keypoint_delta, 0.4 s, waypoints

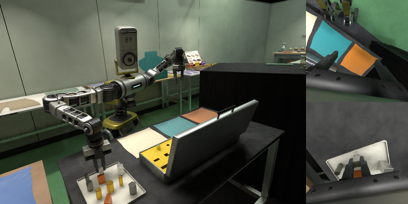R -268 520 677, 0 100 0, 87 0 49, 19. L 180 275 1342, 0 100 0, 53 0 85, 110. Base. Camera 557, -2 31 95, 100 6 0

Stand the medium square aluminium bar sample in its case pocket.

R500461500506500503494500496 B500500500
